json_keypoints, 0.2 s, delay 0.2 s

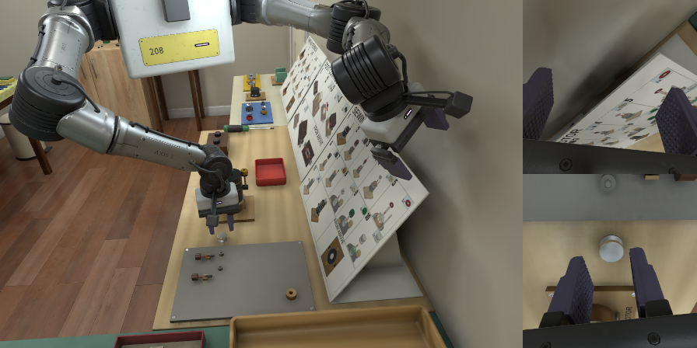R 413 -29 850, 0 0 -100, -17 -98 0, 36. L 701 254 1131, 11 60 -79, 21 -79 -57, 94. Base. Camera 1088 -167 1415, -79 30 -53, 38 92 -5
{"right": {"points": [412.6, -28.9, 969.8, 417.4, -1.4, 849.7, 407.7, -56.6, 849.8]}, "left": {"points": [688.0, 181.2, 1225.5, 713.6, 208.5, 1098.1, 689.3, 298.6, 1163.5]}, "base": [0.0, 0.0, 0.000]}

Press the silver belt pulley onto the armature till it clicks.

{"right": {"points": [413.1, -29.4, 964.4, 418.1, -2.0, 844.4, 408.3, -57.2, 844.4]}, "left": {"points": [688.2, 181.1, 1225.9, 713.8, 208.5, 1098.4, 689.4, 298.6, 1163.9]}, "base": [-0.2, 0.1, 0.000]}
